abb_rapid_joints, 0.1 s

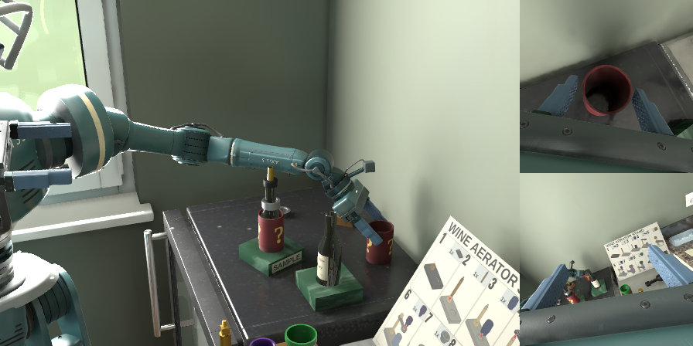R joints 64 24 -28 136 -123 70 41, 380 12 497, 51 86 -7, 84 -51 -18, 110. L joints -15 64 23 66 -110 41 -7, 408 751 76, 63 32 -71, 46 -89 0, 76. Torso joints 488. Base. Camera 1215 -411 877, -65 63 -42, 70 71 -2
T_ROB_R: MoveAbsJ [64.1,23.6,-28.4,136.0,-122.9,69.7,41.2], vmax, fine, tool0;
T_ROB_R: g_MoveTo 110.0;
T_ROB_L: MoveAbsJ [-14.9,64.1,23.4,65.7,-110.1,41.5,-7.3], vmax, fine, tool0;
T_ROB_L: g_MoveTo 75.7;
Set_torso [488.4];
Set_base [0.0,0.0,0.0];

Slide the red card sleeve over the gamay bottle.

T_ROB_R: MoveAbsJ [64.0,23.7,-28.3,136.1,-122.9,69.7,41.2], vmax, fine, tool0;
T_ROB_L: MoveAbsJ [-11.2,64.2,20.0,63.1,-109.6,40.7,-8.7], vmax, fine, tool0;
Set_base [0.0,-0.2,0.0];
